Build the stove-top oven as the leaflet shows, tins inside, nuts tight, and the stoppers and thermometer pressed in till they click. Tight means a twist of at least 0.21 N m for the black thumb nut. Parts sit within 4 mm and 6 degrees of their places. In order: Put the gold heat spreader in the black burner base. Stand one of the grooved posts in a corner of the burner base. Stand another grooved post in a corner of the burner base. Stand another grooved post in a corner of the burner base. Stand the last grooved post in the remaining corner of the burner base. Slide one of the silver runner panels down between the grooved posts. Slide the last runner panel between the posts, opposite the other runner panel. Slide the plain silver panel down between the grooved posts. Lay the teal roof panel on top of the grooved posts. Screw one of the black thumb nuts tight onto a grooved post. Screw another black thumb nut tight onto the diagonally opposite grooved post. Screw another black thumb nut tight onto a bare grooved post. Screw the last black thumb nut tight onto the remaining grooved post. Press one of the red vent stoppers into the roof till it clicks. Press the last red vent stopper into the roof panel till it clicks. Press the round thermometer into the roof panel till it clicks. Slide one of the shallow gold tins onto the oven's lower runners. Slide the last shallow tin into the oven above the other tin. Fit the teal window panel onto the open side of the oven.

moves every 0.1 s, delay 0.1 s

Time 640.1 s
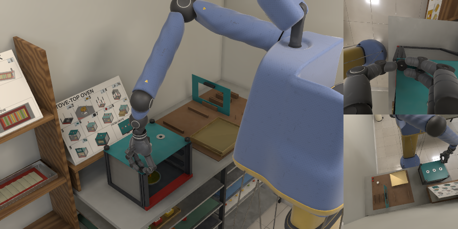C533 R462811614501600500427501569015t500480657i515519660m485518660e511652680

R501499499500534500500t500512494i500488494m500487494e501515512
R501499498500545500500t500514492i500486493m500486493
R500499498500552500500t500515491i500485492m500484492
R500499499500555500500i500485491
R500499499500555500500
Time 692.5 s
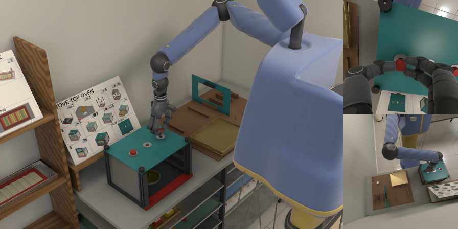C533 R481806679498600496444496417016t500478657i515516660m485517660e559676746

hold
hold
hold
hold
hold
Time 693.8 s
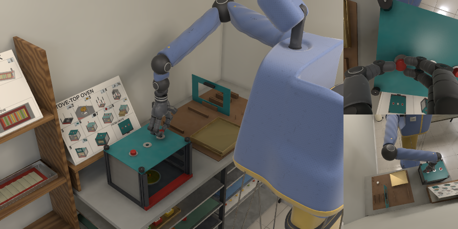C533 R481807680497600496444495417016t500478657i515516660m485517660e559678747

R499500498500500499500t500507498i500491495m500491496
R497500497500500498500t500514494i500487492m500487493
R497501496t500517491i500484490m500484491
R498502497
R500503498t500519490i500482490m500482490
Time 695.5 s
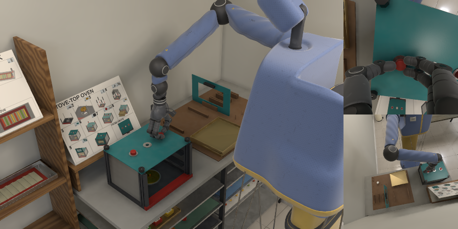C533 R480811679499600496444496417016t500478658i515516661m485516661e557680745

R500505499
R500507499
R500507499
Rt500517492i500485491m500484491
Rt500518490i500484491
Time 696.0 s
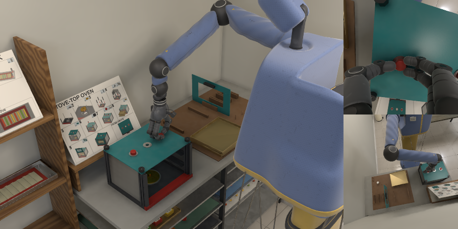C533 R480812679499600496444496417016t500477658i515516660m485516660e557681745

Rt500519490m500483491
Ri500483491
R500505499
R500503499
R500500499
R500498499
R500496499
Rt500517490i500485491m500484491
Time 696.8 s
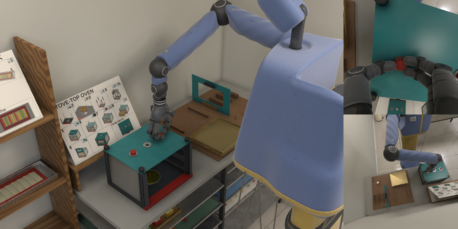C533 R480811679499600496444496417015t500478658i515516661m485516661e557681745

Rt500516491i500485491m500485491
Rt500514492i500486492m500486492
Ri500487493m500487493
Rt500508496i500493496m500492496
Rt500501500i500499500m500499500
Rt500498500i500501500m500501500
Rt500497500i500503500m500503500
Rt500496499i500504499m500505499
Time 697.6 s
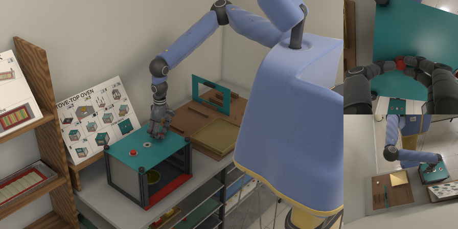C533 R480811679499600496444496417017t500477659i515516662m485517662e557681746

Rt500494499i500509499m500509499
Rt500488501i500516499m500515499
hold
Rt500494500
hold
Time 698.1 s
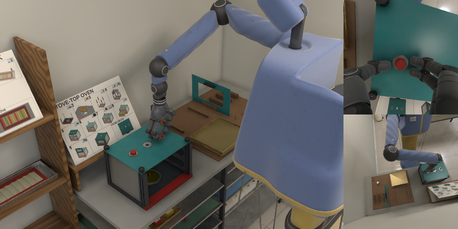C533 R480811679499600496444496417045t500465659i515532661m485532660e557681745

hold
hold
R500494498
R500482498
R505470503e508479503
R514461511
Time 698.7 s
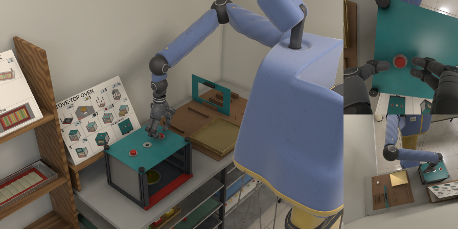C533 R480806679499600496444496417047t500464658i515534661m485534660e558679746

R526465522
R539484535500500499500
R548501543e553498527
R551510545e556502526
R550510545501500499500e557505524
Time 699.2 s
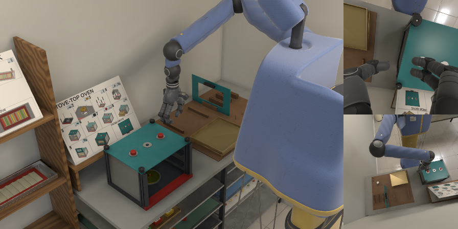C533 R498797696499600496444496417047t500464658i515534661m485534660e577670756

R550511544e558506521
R550511544e561505519
R550510543e562506516
R550510544e562507513
R551511544501500499500e561508510
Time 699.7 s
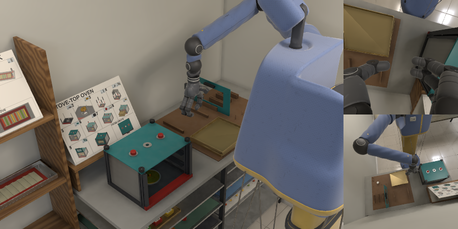C533 R523804720499600497444497417047t500464658i515534661m485534660e608672767

R550510545e561507507
R550510545e561507504
R549510544e559508501
R550510544e557508498
R550510544e556509496
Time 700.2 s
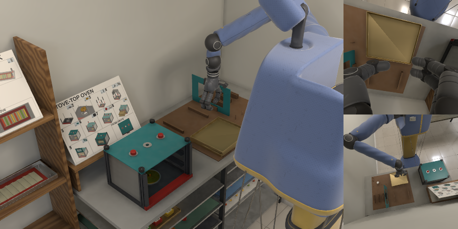C533 R549810745500600497444497417047t500464658i515534661m485534660e641675771

R550510545
R550510544502500499500e556521492
R550511545e553522491
R550510545e548516489
R550510545e542507488
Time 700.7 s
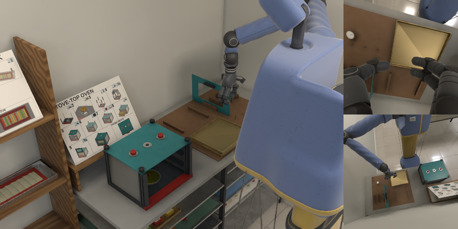C533 R576816770500600498444498417047t500464658i515534661m485534660e670683767

R550512543e538509488
R549508545e534506488
R549510545e527505490
R550515544e522507491
R547519542502501499500
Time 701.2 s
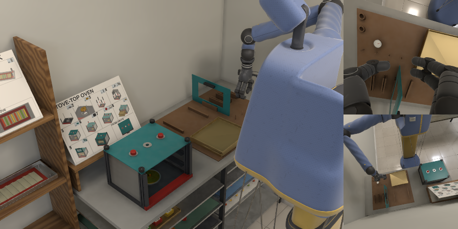C533 R601822794500600498444498417047t500464658i515534661m485534660e690686761

R542533537
R533542529
R521549518
R511546509
R504536502
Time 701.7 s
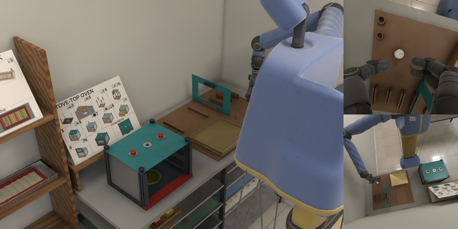C533 R619843810501600498443499418047t500464658i515534661m485534660e692692760

R500522498e493516502
R499509497
hold
hold
hold
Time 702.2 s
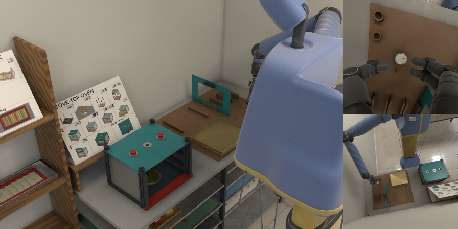C533 R620851810501600499443500418047t500464658i515534661m485534660e690697761

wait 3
R500498498
hold
R499497498
hold
hold
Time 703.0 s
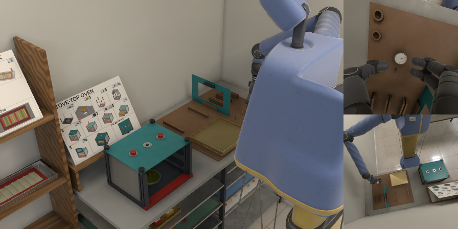C533 R619851810501600499443500418047t500464658i515534661m485534660e690697761

R502507498501499501500
R503515498501499502500
R503518499
R501515499
R500511498
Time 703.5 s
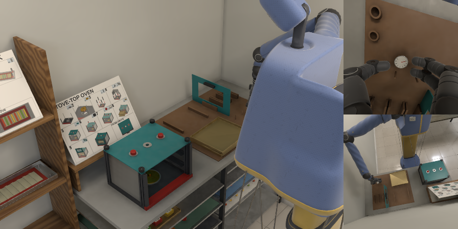C533 R620857810500600500444499417047t500464658i515534661m485534660e689699761

R500508498
hold
hold
hold
hold
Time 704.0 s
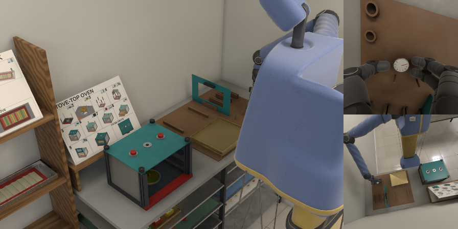C533 R620861810499600500444500417047t500464658i515534661m485534660e688701762

Rt500504500i500497499m500495499
Rt500512500i500489499m500488499
Rt500511500i500488500m500488500
Rt500501500i500500499m500501500
Rt500503498i500498499m500498499
Rt500511495i500493496m500493496
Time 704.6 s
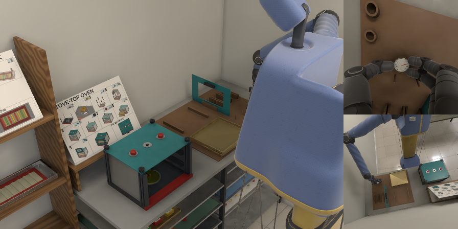C533 R620861810499600500444500417029t500473659i515525660m485525660e688701762

Rt500519491i500485494m500485493
Ri500486494m500486494
Rt500517491i500484493m500484493
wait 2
R500494499
R500488499
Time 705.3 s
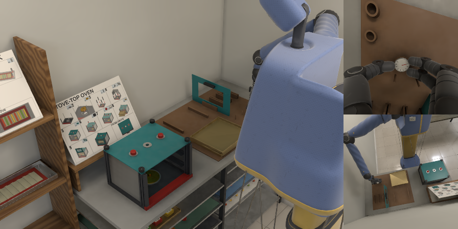C533 R620860810499600500444500417027t500475658i515526660m485525660e688701762

R500481499
R500476498
R500466497e509488497
R497455497e511484496
R487449488e510484496
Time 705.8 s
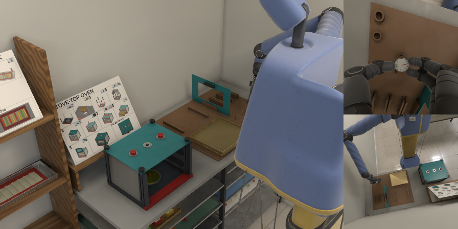C533 R620848810499600500444500417027t500475658i515525660m485525660e693697760

R476451476
R463463464
R454476457
R450484453e474497512
R449486452499500500500e471495513
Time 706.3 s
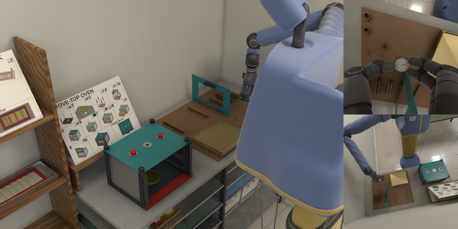C533 R603829795499600501444500417027t500475658i515525660m485525660e695691759

R450486452e468495511
R451485452e465497512
R451484452e463498513
R451485453
R451485452
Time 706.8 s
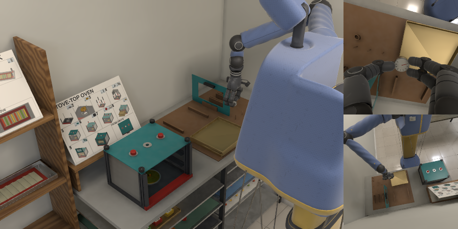C533 R578823771499600501444500417027t500475658i515525660m485525660e678689766

R450486453
R450485453
R451485453
R451485453500501500500
R451485452
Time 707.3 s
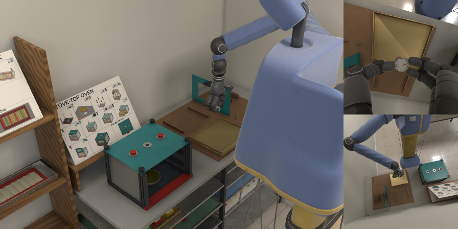C533 R552816746500600500444500417027t500475658i515525660m485525660e652689771

R451485452
R451486453
R451486453
R451485453
R451485453e434474488
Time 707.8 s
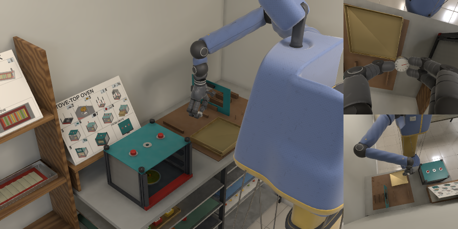C533 R527809722500600500443500418027t500475658i515525660m485525660e620689770

R451485453499500501500e433471483
R451484453e438482481
R451485452
R451486453
R451485454
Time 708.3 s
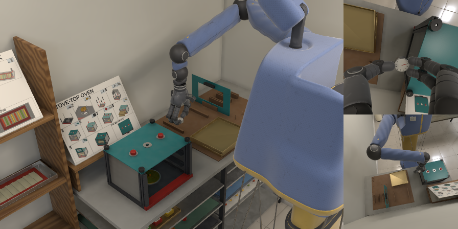C533 R501802697499600500443499418027t500475658i515525660m485525660e585680761

R452486454e443488469
R453486454e444473464
R452486454e446479462
R453489454e450490462
R460504460e455490462
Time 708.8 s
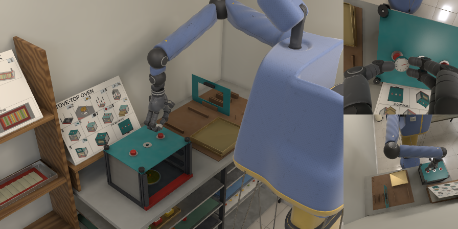C533 R476795674500600500443500418027t500475658i515525660m485525660e555672743

R470522471e463500467
R483529484
R494525493
R500515499500501501500
R501505500
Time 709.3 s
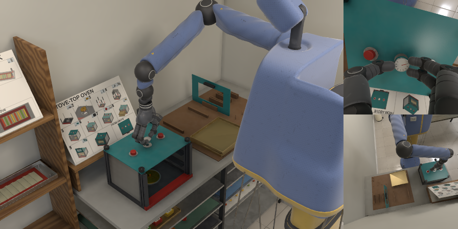C533 R465806663500600500443500418027t500475658i515525660m485525660e539674730

hold
hold
hold
hold
hold
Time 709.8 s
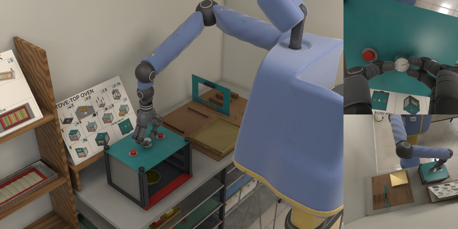C533 R465806663499600500442499418027t500475658i515525660m485525660e539675730

hold
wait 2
R501499499
hold
hold
R500499498
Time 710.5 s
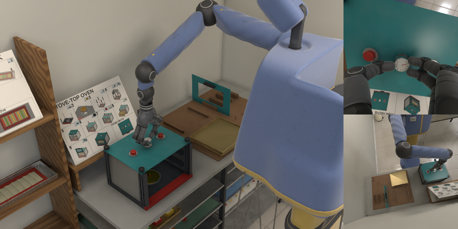C533 R466807664499600500442499418027t500475658i515525660m485525660e539675730

hold
R499500498
R498500499500500499500
R497501499
R498502499
R500503498
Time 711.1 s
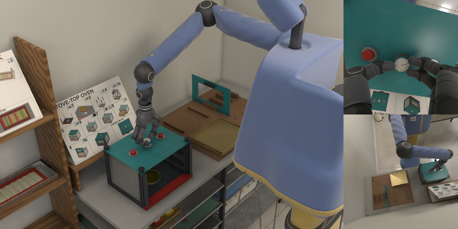C533 R465807664500600500442500418027t500475658i515525660m485525660e539676729

R501503498
R500503498
R500504499
R500504499
hold
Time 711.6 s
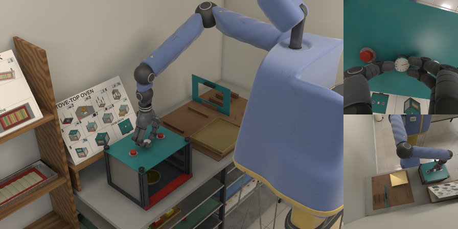C533 R465809663500600500442500418027t500475658i515525660m485525660e538677729

hold
hold
R500503499
R500506499
R500508499
R500509499
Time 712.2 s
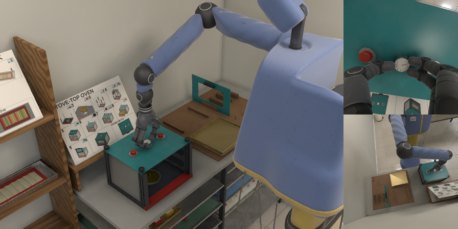C533 R465810663500600499442500418027t500475657i515526660m485525660e538678729

R500509499
R500509499
R500510499
hold
hold
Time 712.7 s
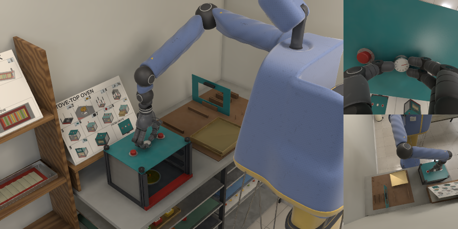C533 R465811663499600500442499418027t500475657i515525659m485524659e538679729

R500506499
R500502499
R500499499e499497499
R500496499
hold
hold
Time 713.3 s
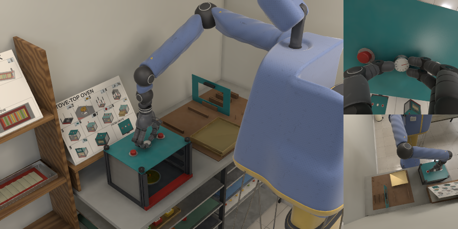C533 R465811663500600500442500418027t500475658i515525660m485524660e538678729

Rt500514494i500488495m500488495
Rt500505498i500496498m500496498
Rt500499500i500501500m500501500
Rt500497500i500502500m500502500
Rt500496500i500504500m500504500
Rt500492500i500507500m500507500
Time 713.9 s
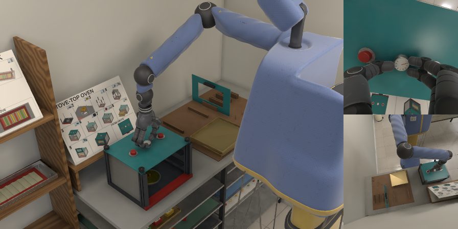C533 R465810663500600500442500418029t500474658i515526660m485526660e538678729

Rt500491501i500507500m500508500
hold
hold
hold
hold
hold
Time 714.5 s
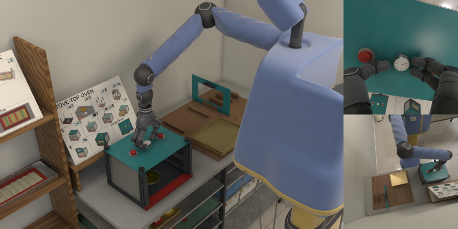C533 R465810663500600500442500418047t500464659i515534660m485534660e538678729

R500497499
R500488499
R501476500501499500500
R507465506501497500500
R516462515501495499500
R529476530501491498500e529477521
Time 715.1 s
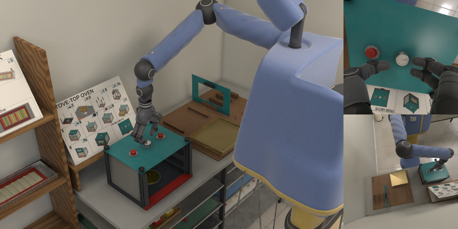C533 R466802665500600500444500417047t500464659i515534660m485534660e540672730

R538495541502488498500e535485526
R543508547502486498500e539493529
R543512547503486498500e538499528
R544513547503486498500e540499527
R544513546503486498500e542499526
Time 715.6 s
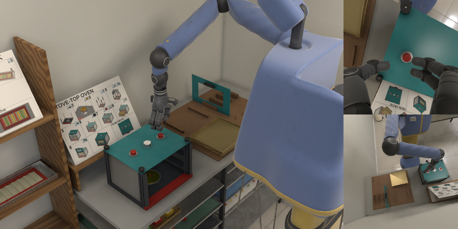C533 R484799686501600504462504407047t500464659i515534660m485534660e558664744

R543512546503486499500e543500524
R543512546503486499500e544501523
R543512546503486499500e546501522
R543512546503486499500e548502521
R544513546503486499500e549503519
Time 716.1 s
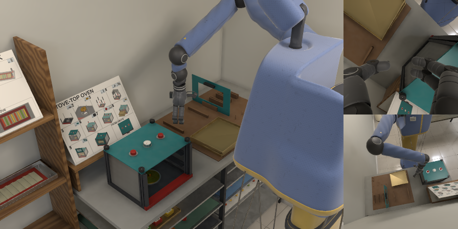C533 R506806712501600508487509401047t500464659i515534660m485534660e582663757

R543512546503486499500e552502518
R543512546504486500500e553505516
R543512545504486500500e556508515
R539511542503487500500e563524516
R535509537503489500500e566538515
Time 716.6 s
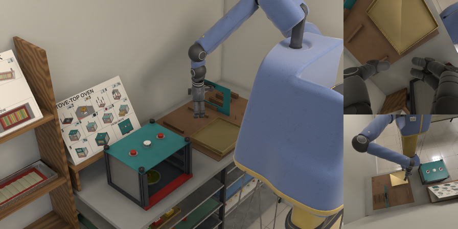C533 R529813737498599513513514402047t500464659i515534660m485534660e609665766

R527507528502492500500e554532510
R518505519502494500500e536522505
R508501508e518513502
R502499501501499500500
R499498498
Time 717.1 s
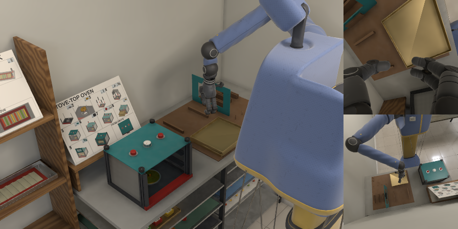C533 R541817751496599515527516405047t500464659i515534660m485534660e632678771

hold
hold
B497497502
B493492506
B487487512
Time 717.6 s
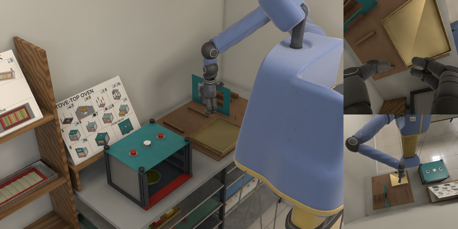C533 R541817751496599516527516405047t500464659i515534660m485534660e633678771

B482481517
B477475521
B472470525
B468466529
B464462533
